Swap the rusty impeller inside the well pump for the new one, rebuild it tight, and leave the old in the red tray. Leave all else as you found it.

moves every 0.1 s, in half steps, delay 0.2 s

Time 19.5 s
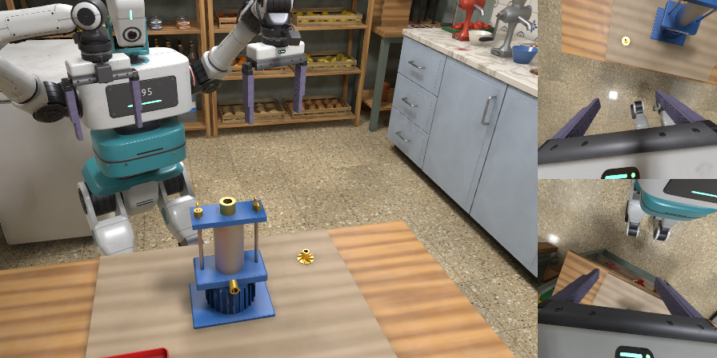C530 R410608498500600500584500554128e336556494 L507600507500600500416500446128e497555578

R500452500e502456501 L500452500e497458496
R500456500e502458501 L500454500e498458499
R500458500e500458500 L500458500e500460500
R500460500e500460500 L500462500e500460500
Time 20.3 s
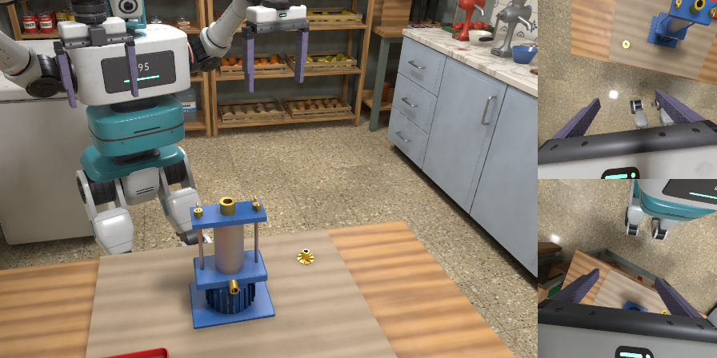C530 R410589498500600500584500554128e337538494 L507581507500600500416500446128e496537578

R500464500e498460499 L500462500e502460501
R500470500e499462497 L500468500e504460504
R500482500e497474496 L500482500e504472504
hold
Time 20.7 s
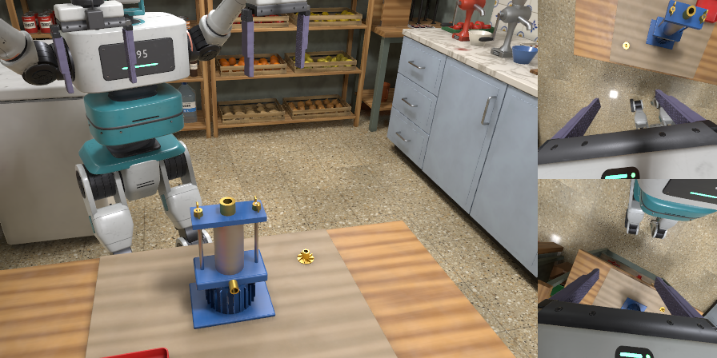C530 R410580498500600500584500554128e336529494 L507572507500600500416500446128e496528578

hold
hold
hold
R504508496500510500500
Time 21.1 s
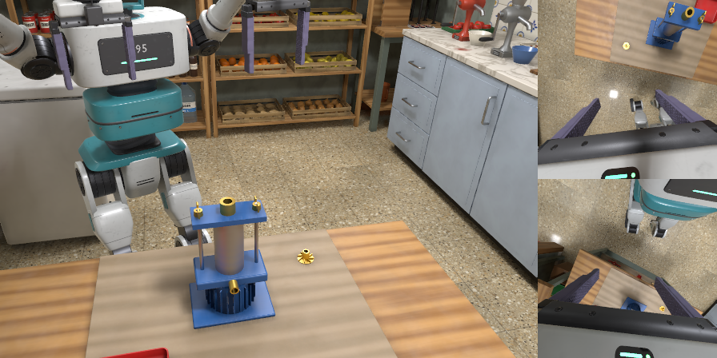C530 R410579498500600500584500554128e336526493 L507571507500600500416500446128e497525578

R511518488500522500500
R515528483500530500500
R518532482500534500500
R518532482500536500500e513496502
